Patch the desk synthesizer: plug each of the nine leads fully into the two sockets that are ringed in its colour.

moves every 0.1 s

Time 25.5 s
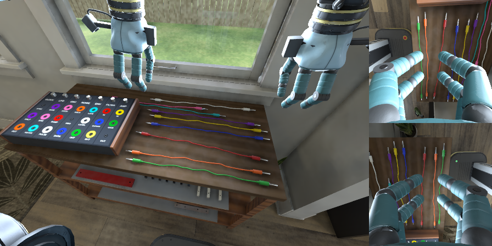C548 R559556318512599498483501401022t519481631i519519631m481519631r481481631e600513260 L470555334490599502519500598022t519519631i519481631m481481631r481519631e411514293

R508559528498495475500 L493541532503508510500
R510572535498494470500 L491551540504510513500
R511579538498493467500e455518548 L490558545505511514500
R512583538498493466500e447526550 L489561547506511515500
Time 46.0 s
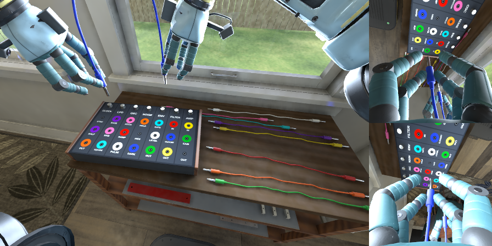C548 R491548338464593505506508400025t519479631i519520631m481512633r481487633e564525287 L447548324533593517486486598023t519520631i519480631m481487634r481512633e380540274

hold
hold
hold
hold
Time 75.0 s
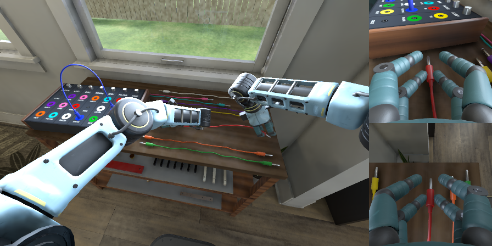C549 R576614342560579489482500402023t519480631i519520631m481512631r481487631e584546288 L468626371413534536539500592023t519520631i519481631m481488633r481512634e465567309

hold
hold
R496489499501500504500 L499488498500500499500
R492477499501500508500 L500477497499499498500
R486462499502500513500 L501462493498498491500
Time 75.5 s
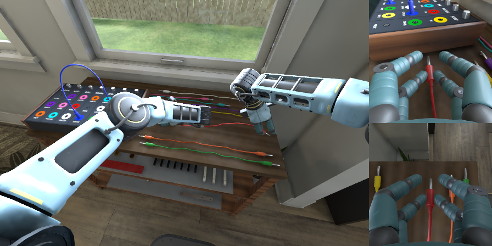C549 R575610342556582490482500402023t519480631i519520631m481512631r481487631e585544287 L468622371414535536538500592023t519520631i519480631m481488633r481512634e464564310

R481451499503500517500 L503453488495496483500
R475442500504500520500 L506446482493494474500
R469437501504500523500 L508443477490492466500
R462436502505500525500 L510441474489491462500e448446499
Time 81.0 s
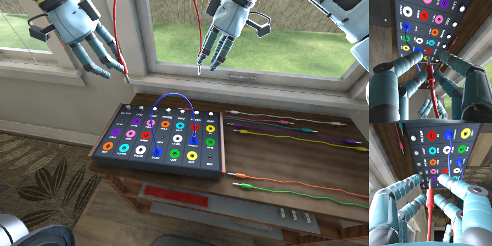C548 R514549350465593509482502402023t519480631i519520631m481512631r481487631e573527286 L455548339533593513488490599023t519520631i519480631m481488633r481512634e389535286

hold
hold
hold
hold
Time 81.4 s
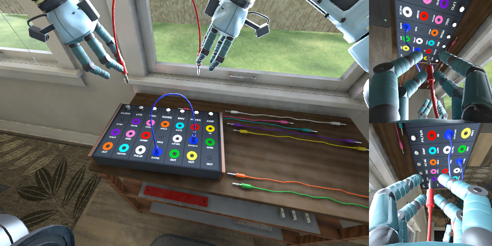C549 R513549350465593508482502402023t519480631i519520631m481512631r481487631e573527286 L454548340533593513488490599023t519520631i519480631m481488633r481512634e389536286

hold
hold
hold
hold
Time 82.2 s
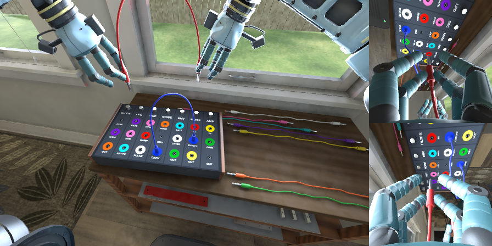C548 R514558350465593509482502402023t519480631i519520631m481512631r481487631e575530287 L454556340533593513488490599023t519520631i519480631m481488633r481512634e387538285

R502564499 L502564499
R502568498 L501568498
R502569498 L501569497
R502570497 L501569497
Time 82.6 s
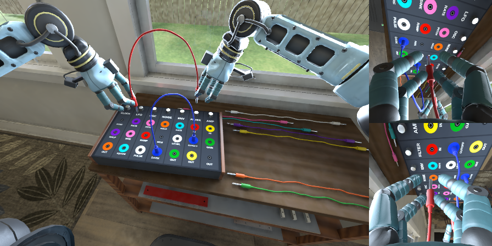C549 R514580350465593508482502402023t519480631i519519631m481512631r481487631e582540288 L455579340533593513488490599023t519520631i519480631m481488633r481512634e383546281

R502569498 L501568497501500500500
R502566498 L501566498
R502556498 L501556498
R501543498 L501543498e500506499
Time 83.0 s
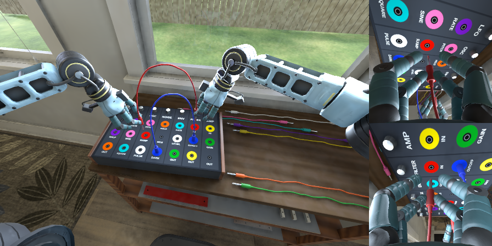C549 R514601350465593508482502402023t519480631i519519631m481512631r481487631e585549288 L455599340533593513488490599023t519520631i519480631m481488633r481512634e381551279

R501526498 L501526498
hold
hold
hold
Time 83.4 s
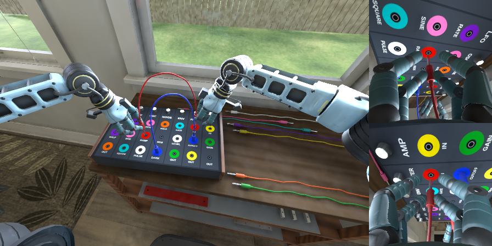C549 R514605350465593508482502402023t519480631i519519631m481512631r481487631e585552288 L455604339533593514488490599023t519520631i519480631m481488633r481512634e381552279

R501500499
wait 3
R501499499
hold
hold
R501504499 L501503499500499501500
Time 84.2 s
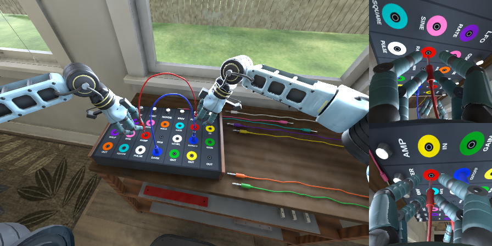C549 R514606350465593508482502402023t519480631i519519631m481512631r481487631e585553288 L455604339533593514488490599023t519520631i519480631m481488633r481512634e381552279

R501508498500500501500 L502507500501499502500
R500511498 L502510500
R501511498 L502510500
L501507499500500501500
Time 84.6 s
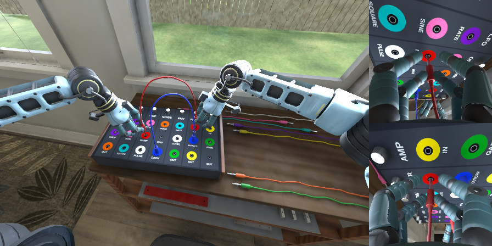C549 R514609350464593508482502402023t519480631i519519631m481512631r481487631e585554288 L455607340532594515488489599023t519520631i519480631m481488633r481512634e381552279

R501504499
hold
hold
hold
R500503499 L501503499
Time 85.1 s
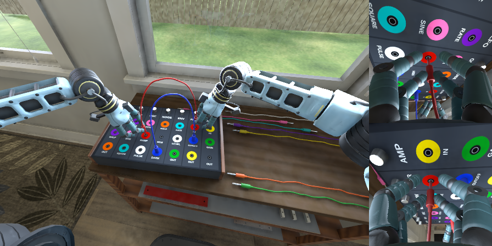C549 R514610350464593508482502402023t519480631i519519631m481512631r481487631e585555288 L455608340531594514488489599023t519520631i519480631m481488633r481512634e382552280

R500507499 L501508499
R500511499 L501511499
R501511499 L500511499
R501509499m500497500r500504500 L500509498m500503498r500497497
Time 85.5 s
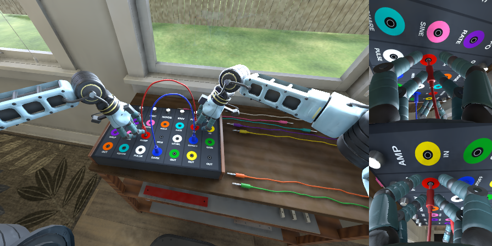C548 R514612350464593508482502402023t519480631i519519631m481512631r481487631e585556289 L455611340531594515488489599023t519520631i519480631m481489632r481512634e382553280

R501506499m500495500r500507500 Lm500504497r500498497
Rm500493499r500510499 Lm500506496r500499497
Rm500489497r500513498 Lm500508495r500496496
Rm500486495r500515495 Lm500509495r500492495
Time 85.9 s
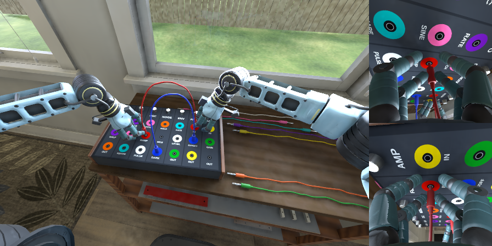C548 R514613350464593509482502402023t519480631i519519631m481513633r481488633e585557288 L455612340531594514488489599023t519520631i519480631m481490630r481515631e382553280

Rm500483493r500517493 L501500500m500510496r500487494
Rm500483492r500515493 Lm500509498r500485495
Rm500492497r500507497 Lm500504499r500494498
Rm500501500r500499500 Lm500500499r500501501
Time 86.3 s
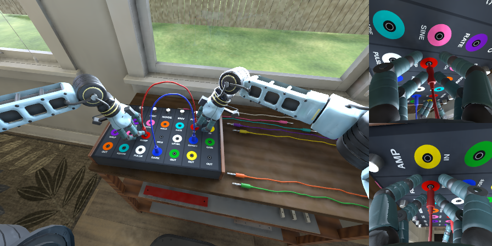C548 R514614350464593509482502402023t519480631i519519631m481513633r481488633e585557288 L455612340531594514488489599023t519520631i519480631m481489631r481513631e382553280

R500496499499500498500m500502500r500499500 L502496500498501502500t500498500i500501500m500501499
R500490499498500495500t500503500i500498500r500499500 L503490500495502503500r500501500
R500483500497499492500 L504485501492502504500
R500480499497499491500 L504483501490503505500i500501500
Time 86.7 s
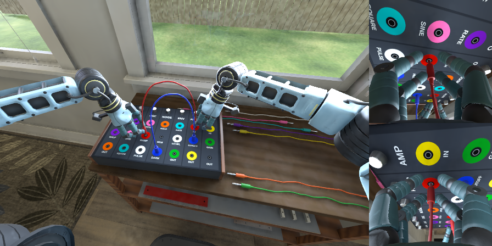C549 R514610350469595506482501402019t519482631i519518631m481515633r481486633e583555289 L456610340529595508490494599021t519518631i519481631m481488631r481515632e383552283

R500483499498499493500 L504486500492502504500
hold
Rm500503500r500498500 L502496499m500497500r500503500
R500498499500500499500m500505499r500494499 Lm500494501
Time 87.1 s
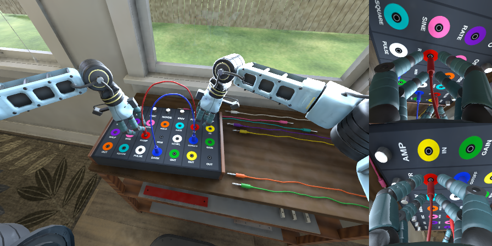C549 R514607350474596505483500402018t519483631i519518631m481516633r481485633e580552290 L456607340526597502491500600020t519518631i519482631m481488630r481516631e386551286

Rm500503499r500495498 Lm500494501r500502500
Rr500497498
Rt500505500i500495500m500493499r500509499 Lt500494500i500505500m500504501r500494500
Rr500507499 Lm500504500
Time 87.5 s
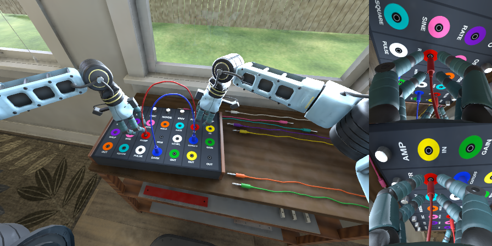C549 R514607350475597505483500402014t519485631i519516631m481516631r481485632e579551290 L456607340526597502491500600016t519516631i519484631m481486631r481515631e386551286

R500500498i500495500 L501500500t500494500i500505500m500505500r500494500
Rt500505500i500495500m500494500r500506500 Lt500494500i500505500m500506500r500494500
Rt500505500i500495500m500495500r500505500 Lt500494500i500505500r500494500
Ri500495500m500495500r500505500 Lt500494500i500505500m500505500r500494500
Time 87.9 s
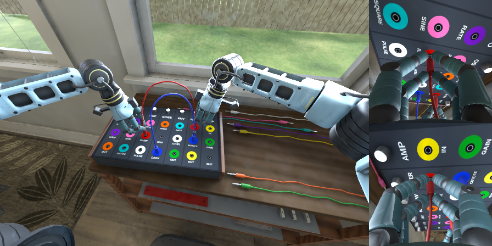C549 R514607350475597505483500402003t519491631i519510631m481510632r481490632e579551290 L457607340526597502491500600003t519508631i519489631m481490632r481510632e386551287

Rt500505500i500495500m500500499r500500499 L500500499t500494500i500505500m500500499r500499500
R501504499t500505500i500495500m500500499r500500499 L500504499t500494500i500505500m500500499r500500499
R501508499t500505500i500495500 L500508498t500494500i500506500
R501512499t500505500i500494500 L500512498t500495499i500507499
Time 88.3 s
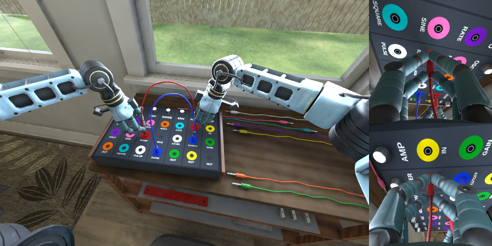C548 R514608350474597505483500402000t519495632i519508632m481511631r481490631e579552290 L456608341526596503491500600000t519504633i519491633m481489631r481510631e386551287

R501514499t500506499i500493499 L500514498i500508499
R500516499t500507497i500489495m500492497r500508497 L500516499t500491495i500512494m500509496r500490496
R500517500t500504497i500492496m500495499r500505499 L500516500t500493496i500509495m500505498r500494498
Rt500504497m500496499 L500514500t500494497
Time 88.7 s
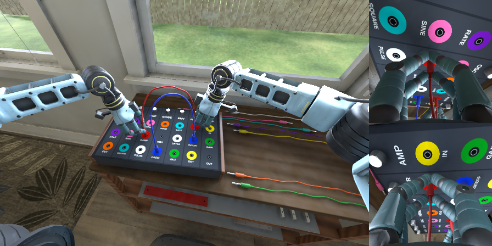C548 R514612351474596505483501402000t519495632i519507633m481510630r481490630e579554291 L456612341527596503491499600000t519503632i519492633m481490630r481510631e386552287

Ri500493496 Li500508496
Rt500504498 Lm500505499
Ri500494497 Lt500496497i500508496
Rt500503498i500494497 Li500507496
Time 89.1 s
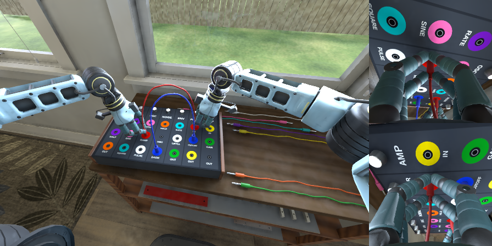C548 R514612351473596505483501402000t519495631i519507632m481510630r481489631e579554291 L456612341527596503491499600000t519503632i519492632m481490630r481510631e386553287

hold
Lt500496498
Ri500495497
Li500506498
R501504499t500500499i500498498m500498499r500503499 L501503499t500500499i500503498m500503499r500496499
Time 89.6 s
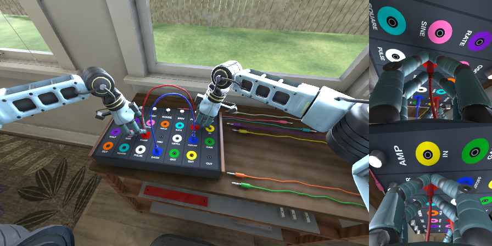C548 R514612351473596505483501402000t519495631i519507631m481510630r481489631e579554291 L456612341527596503491499600000t519504631i519491631m481490630r481510631e386553287

R502500499t500493500i500506499m500503500r500498500 L501500499t500509500i500495499m500498500r500502500
Rt500487500i500512500m500507501r500494500 L501499499t500515500i500489500m500493501r500507501
R502499499t500487501m500508501r500493501 Lt500515500i500489500m500493501r500508500
Rt500492500m500507501r500493501 Lt500509500m500493501r500508500
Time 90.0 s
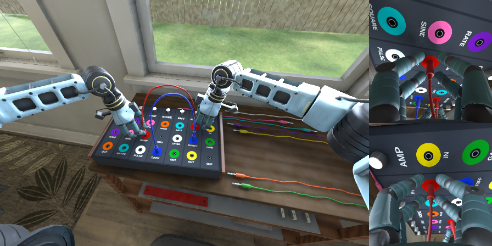C549 R514612350474597505483500402019t519482631i519517631m481516631r481484631e580554290 L456612340526597502491500600019t519518631i519482631m481484631r481516631e386552286

Lt500503500i500497500r500504500
R501494498i500501500m500501500r500499500 L501493498m500498500r500501500
R500489498t500501500 L501488499t500499500
R500485499 L501484499i500501500m500501500
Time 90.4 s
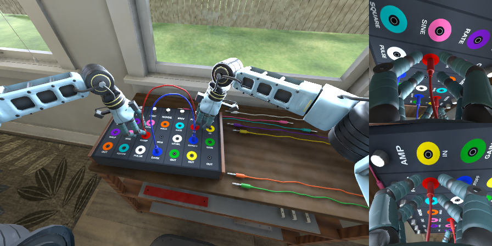C549 R514610350475597505483500402022t519481631i519519631m481518631r481482631e580553290 L456609340526597503491500600022t519519631i519481631m481482631r481518631e386552286

R500483499i500499500 L501483499
R500487499t500501500 L501487499
L501492499t500499500i500501500
hold
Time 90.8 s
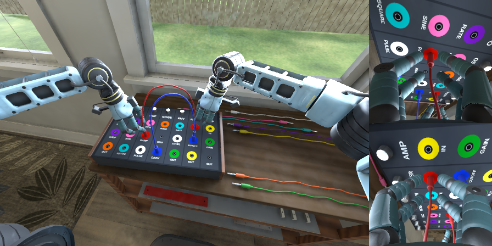C549 R514606350475597505483500402020t519482631i519518631m481518631r481482631e579551290 L456606340526597503491500600020t519518631i519482631m481483631r481518631e386551286

hold
R501499499
hold
R501496498t500499500i500501500r500499500 L501496499t500501500i500499500m500499500
R501487499 L501487499
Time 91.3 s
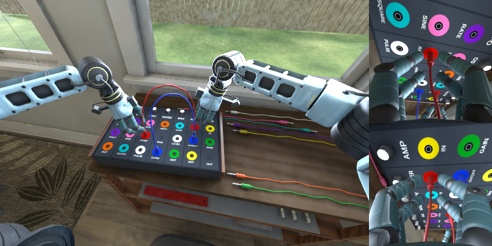C549 R514605350475597505483500402021t519482631i519518631m481518631r481482631e579550290 L457604340526597503491500600021t519518631i519482631m481482631r481518631e386551286

R501473499500500499500 L501473499500500501500e503488502
R501455499500500498500e491477500 L501455499500500503500e504483505
R500440498499500496500 L501440499500500505500
R500430498499500494500 L501430498499500506500r500501500
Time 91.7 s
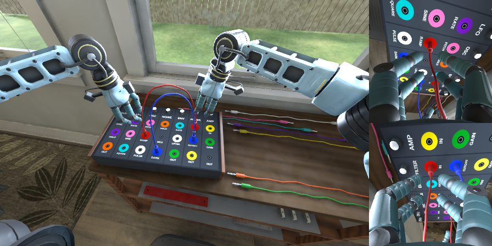C549 R514591350477597504483500402021t519481631i519519631m481518631r481481631e578544290 L457590340523597503491499600021t519519631i519481631m481482631r481518631e387546287

R500425498499500494500 L502425498499501506500
R500423498499500494500 L502423498499501507500
R500423498499500494500 L502423498499501507500
R500425498499500494500 L502425498499500507500e525467513
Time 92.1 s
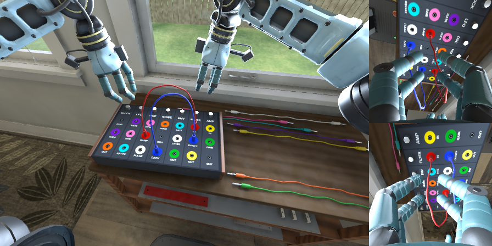C549 R514566350484599503483500402021t519481631i519519631m481518631r481481631e569532289 L457566340516599502492500600021t519519631i519481631m481482631r481519631e392538291

R500433498499500494500 L502432498499500506500e525468511
R500447498499500495500 L502445498500500505500
R500463498 L501461498
R500479498500500498500 L501478499500500502500
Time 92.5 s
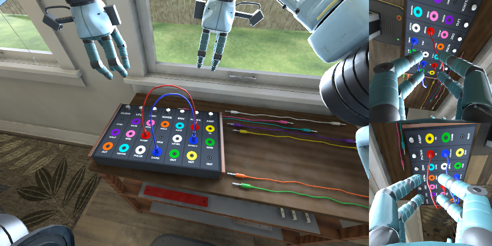C548 R514549350489599502483500402021t519481631i519519631m481518631r481481631e555524287 L457549340511599501492500600021t519519631i519481631m481482631r481519631e399529294

hold
hold
hold
hold
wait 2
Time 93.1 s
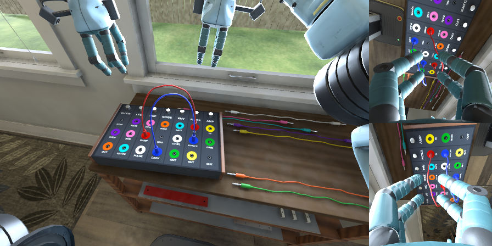C549 R514548350490599502483500402021t519481631i519519631m481518631r481481631e552523286 L457548340510599501492500600021t519519631i519481631m481482631r481519631e400528294

R502500497
hold
hold
hold
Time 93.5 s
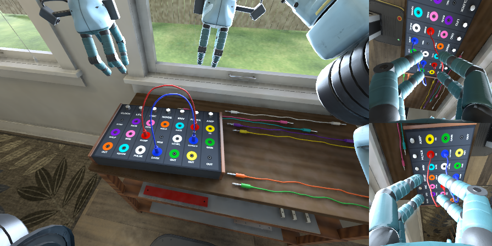C549 R514548350490599502483500402021t519481631i519519631m481518631r481481631e553523286 L457548340510599501492500600021t519519631i519481631m481482631r481519631e400528294

hold
B500498500
B500493500
R502500497 B500484500
B501473500
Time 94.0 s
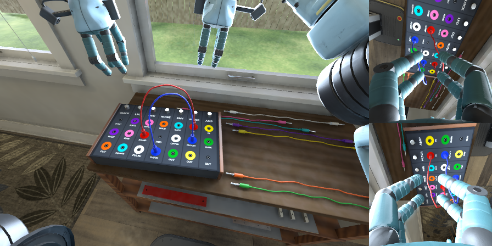C549 R514548350490599502483500402021t519481631i519519631m481518631r481481631e555523286 L457548340511599501492500600021t519519631i519481631m481482631r481519631e402528294

B501463500
B501455500
B501448500
B501442500
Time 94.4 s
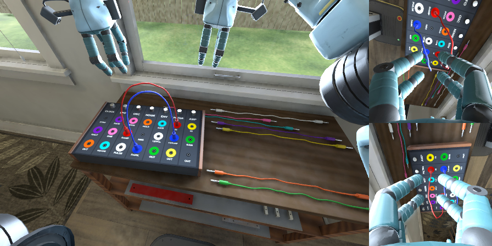C549 R515548350489599502483500402021t519481631i519519631m481518631r481481631e554523286 L457548340510599501492500600021t519519631i519481631m481482631r481519631e401528294

B501437500
B501434500
R502500498 B501432500
B501432500
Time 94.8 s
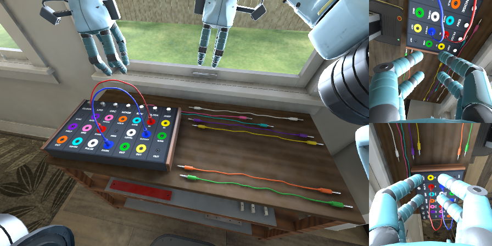C549 R514548350489599502483500402021t519481631i519519631m481518631r481481631e554523286 L457548340510599501492500600021t519519631i519481631m481482631r481519631e400528294

B502433500
B502435500
B501439500
B501445500
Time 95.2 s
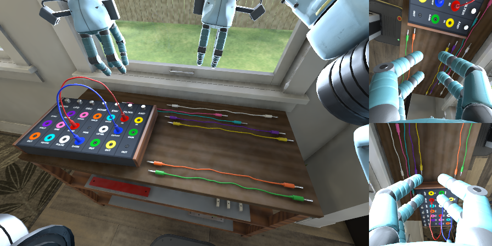C549 R514548350489599502483500402021t519481631i519519631m481518631r481481631e553523286 L456548340510599501492500600021t519519631i519481631m481482631r481519631e400528294

B501452500
B501460500
B501469500
B500478500
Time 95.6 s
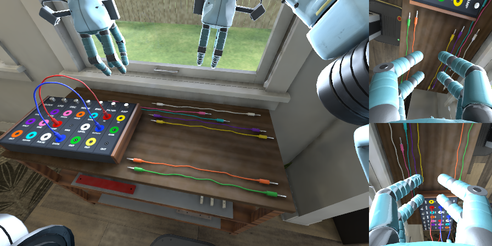C548 R514548350489599502483500402021t519481631i519519631m481518631r481481631e552523286 L456548340510600501492500600021t519519631i519481631m481482631r481519631e399528294

B500488500
hold
hold
hold
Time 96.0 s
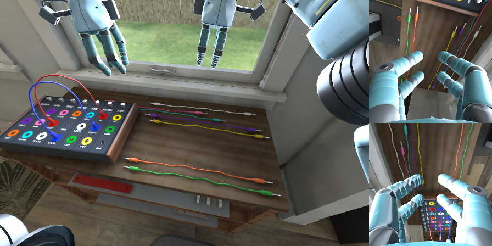C549 R514548350489599502483500402021t519481631i519519631m481518631r481481631e553523286 L457548340510599501492500600021t519519631i519481631m481482631r481519631e400528294

hold
L503499498
hold
hold
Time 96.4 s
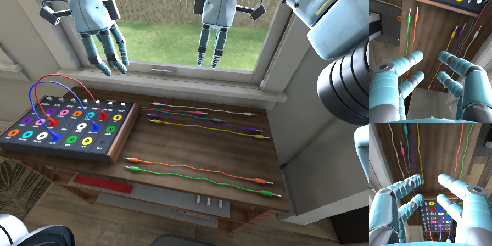C549 R514548350489599502483500402021t519481631i519519631m481518631r481481631e553523286 L457548340510599501492500600021t519519631i519481631m481482631r481519631e400528294

hold
R507507498500499496500t500498500i500502500m500502500r500498500 L502507504500502503500e504498502
R515516497501497492500 L504517510501505506500e508496504
R527531497501495486500m500502500 L507532520502509511500e515498511
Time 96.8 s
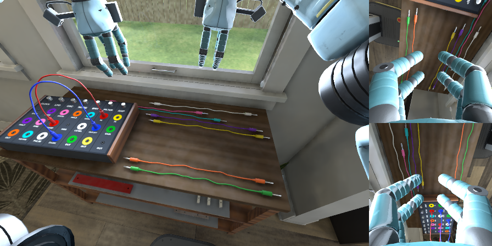C548 R516550350493600502484501401024t519480631i519520631m481519631r481480631e555524287 L457550341508600501494500600021t519519631i519481631m481482631r481519631e401528295

R537544496501492480500 L509546528503512516500e521502517
R545554496501491475500 L510557535503515520500e529506523
R549560495501489471500 L510564539504517522500
R551562494501489470500 L511568541504518523500
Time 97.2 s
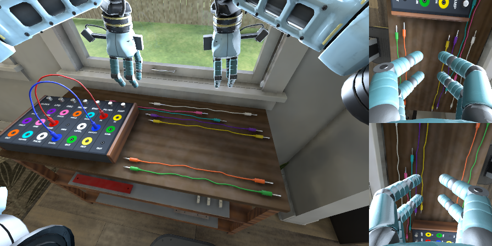C549 R529566349518598504494505400025t519479631i519521631m481520631r481479631e566527288 L459567352489599503509498600021t519519631i519481631m481482631r481519631e409529301

R552563494501489469500 L511568541505518524500
R553564494501489470500 L511566539505518523500
R553564494501489470500 L510561537505517521500
R553564494502489470500 L508549529504514517500
